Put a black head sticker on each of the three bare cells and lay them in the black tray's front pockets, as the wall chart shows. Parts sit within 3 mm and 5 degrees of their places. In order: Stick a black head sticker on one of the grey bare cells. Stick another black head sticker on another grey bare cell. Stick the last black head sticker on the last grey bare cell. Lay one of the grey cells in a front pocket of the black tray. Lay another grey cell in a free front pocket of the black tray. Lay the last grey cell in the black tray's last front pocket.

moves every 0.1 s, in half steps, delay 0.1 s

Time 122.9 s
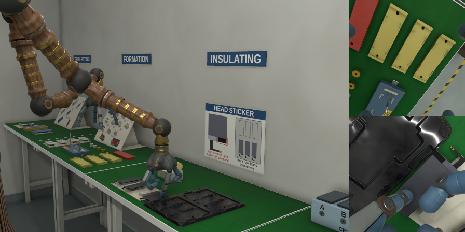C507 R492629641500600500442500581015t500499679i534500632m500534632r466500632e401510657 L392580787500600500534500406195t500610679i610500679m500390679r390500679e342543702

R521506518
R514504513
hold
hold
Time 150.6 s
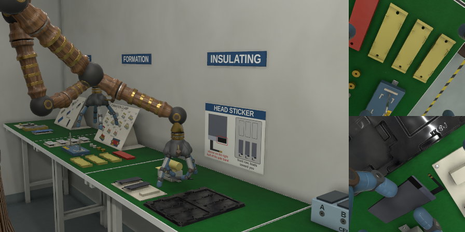C507 R508619652502600502429500570041t500468663i616500677m500529662r382500676e413504655 L392580788500600500534500406195t500610679i610500679m500390679r390500679e341543702

R506500408503508497500e513510482
R506500408502508496500e515512476
R506498408502506496500e518510473
R504498408501506498500e521510472
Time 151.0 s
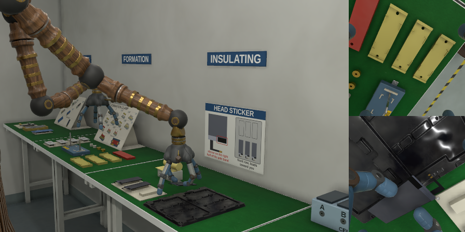C507 R510619632504600504432500574041t500468663i616500677m500529662r382500676e414506651 L392580787500600500534500406195t500610679i610500679m500390679r390500679e341543702

R505500406502508496500e522510470
R506500408503508497500e524510467
R506498408503506497500e527508464
R506498408502506496500e528508462
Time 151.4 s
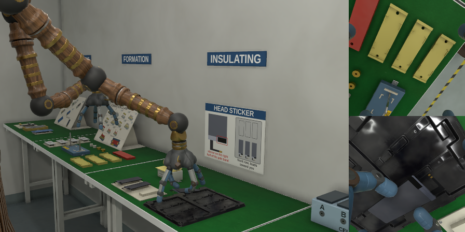C507 R512619612506600506436500577041t500468663i616500677m500529662r382500676e418508645 L392580787500600500534500406195t500610679i610500679m500390679r390500679e342543702

R506500408502506496500e527510459
R507502411502508496500e516524448
R506504417502508496500e505536439
R503516440502504496500r502500500e499536443
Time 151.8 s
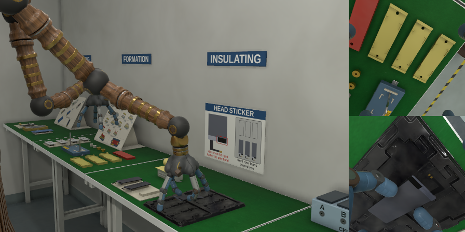C507 R514620593509599506440500580041t500468663i616500677m500529662r382500676e421513635 L392580787500600500534500406195t500610679i610500679m500390679r390500679e342543702

R500528465502502496500e502526455
R498532486e507512470
R498530495e508504482
R498518499e507502490
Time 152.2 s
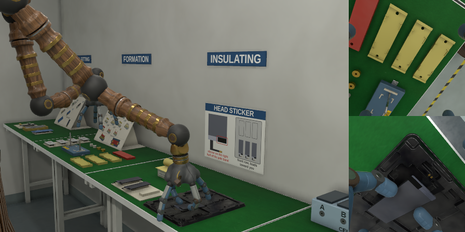C507 R514627589510599507441500581041t500468663i616500677m500529662r384500676e422516628 L392580787500600500534500406195t500610679i610500679m500390679r390500679e342543702

R497504501e504502495
Re502500495
hold
hold
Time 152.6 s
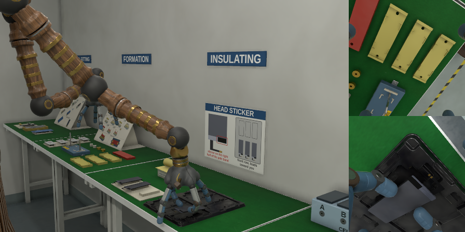C507 R514628589510599507441500581041t500468663i616500677m500529662r384500676e421517628 L392580787500600500534500406195t500610679i610500679m500390679r390500679e342543702

hold
R500500500
hold
R500498500502500501500
hold
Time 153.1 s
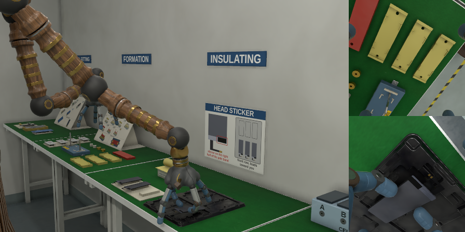C507 R514628589510599507441500581041t500468663i616500677m500529662r384500676e422516628 L392580787500600500534500406195t500610679i610500679m500390679r390500679e342543702

hold
hold
R496506500502500496500e497508492
R496516500e490516483
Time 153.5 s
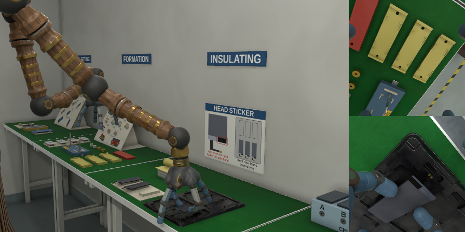C507 R514629589511599508441500581041t500468663i616500677m500529662r384500676e421517627 L392580787500600500534500406195t500610679i610500679m500390679r390500679e342543702

R495516498502500496500e492516479
R496512498e495512482
R498508499
R498508499
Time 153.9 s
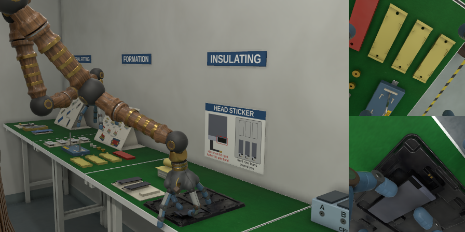C507 R514632589512599509441500581041t500468663i616500677m500529662r384500676e419520624 L392580787500600500534500406195t500610679i610500679m500390679r390500679e341543702

R498508499
R498508499
hold
R498500499t500506497m500491495r501500501
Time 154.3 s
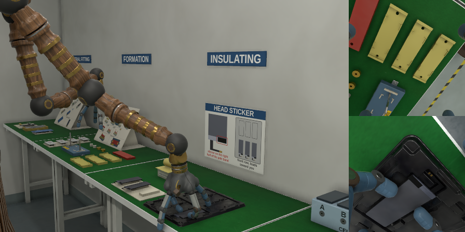C507 R514633589512599509441500581041t500468663i616500677m500529662r384500676e419520623 L392580787500600500534500406195t500610679i610500679m500390679r390500679e342543702

Rt500502499m500497498r501500500
Rt500499501m500501500r500500499
Rt500499502r499500500
Rt500498502m500502500r499500500
hold
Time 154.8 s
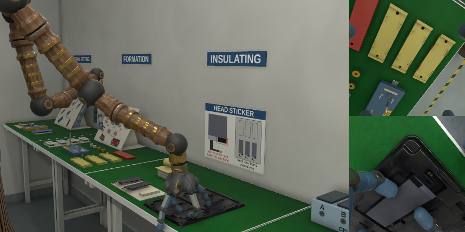C507 R514633589512599508441500581042t500468663i616500677m500530662r383500676e419520623 L392580787500600500534500406195t500610679i610500679m500390679r390500679e342543702

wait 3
Rt500497501
Rt500497500
Rt500498499
Rt500499498
Rt500499499
Rt500498499
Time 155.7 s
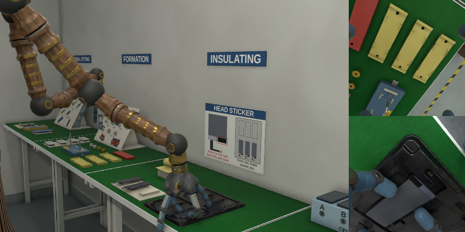C507 R514634589512599509441500581044t500467661i616500677m500531662r384500676e419520623 L392580787500600500534500406195t500610679i610500679m500390679r390500679e342543702

hold
Rt500498500
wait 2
R497496501490500493500
R497492503482500487500
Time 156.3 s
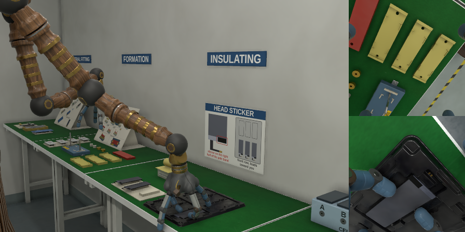C507 R514634589513599508441501581046t500465661i616500677m500531662r384500676e417521625 L392580787500600500534500406195t500610679i610500679m500390679r390500679e342543702

R495492502487498490500t500501503i513500494m500503501r488500494
Rt500502503i518500490r484500491
Ri519500489r483500490
Rt500500501i515500489r484500489
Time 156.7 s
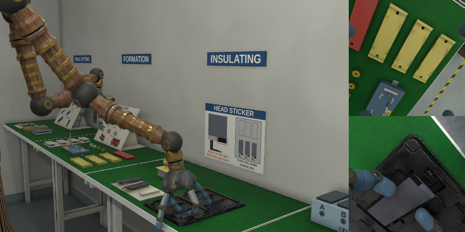C507 R514632589518598500441511580047t500466663i629500670m500533663r372500671e412523627 L392580787500600500534500406195t500610679i610500679m500390679r390500679e342543702

Ri513500490r487500491
Ri509500492r490500492
R498498499i506500495r494500495
R499498497m500501500
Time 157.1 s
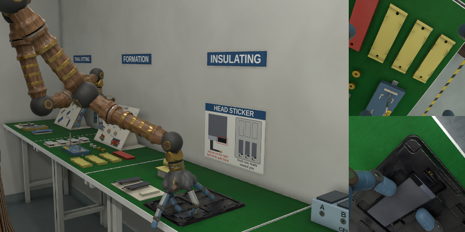C507 R514633589518598500441510580048t500466664i643500659m500533663r357500660e413523627 L393580787500600500534500406195t500610679i610500679m500390679r390500679e342543702

R502498495i502500499r498500498
R503498493
R503498493r499500499
hold
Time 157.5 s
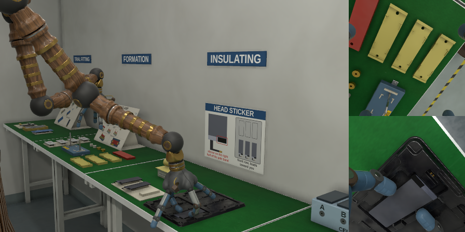C507 R515633588518598500441510580049t500466664i646500657m500534663r355500658e414523626 L392580787500600500534500406195t500610679i610500679m500390679r390500679e342543702

R499498497
hold
hold
R496480500
R492462508e494494524
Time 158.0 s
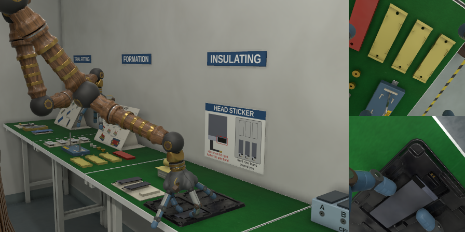C507 R515632588518598500441510580049t500466664i646500658m500534663r354500657e413523627 L392580787500600500534500406195t500610679i610500679m500390679r390500679e342543702

R476462529499500502500
R457472553500498504500
R442484571502498505500e446506544
R436496581501498507500e440504546
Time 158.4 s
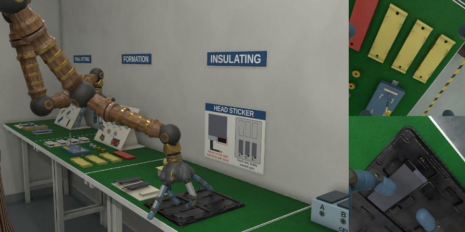C507 R509625596517599501440510580049t500466664i646500658m500534663r354500657e403524636 L392580787500600500534500406195t500610679i610500679m500390679r390500679e342543702

R432502584e437504542
R432502584501498507500e436502540
R432500584501498507500e440498537
R432502584501498507500e443494536
